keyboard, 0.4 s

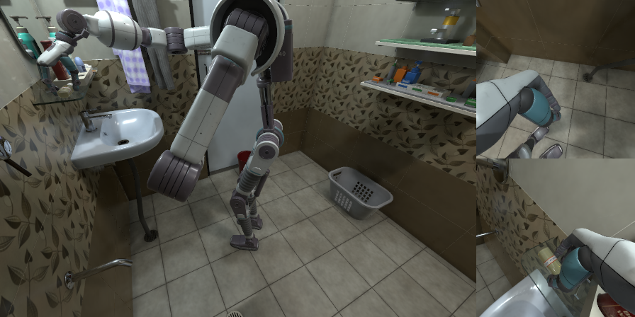R -697 240 813, 2 100 -3, -63 -1 -78, 37, tips 23 32 153, 29 103 157, 5 77 156. L -284 777 842, 4 83 55, 43 -51 74, 0, tips 20 -48 153, 25 -64 155, 9 -55 85. Base. Camera 1417, 0 59 81, 100 -1 0

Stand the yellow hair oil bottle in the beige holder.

R> f2 x15
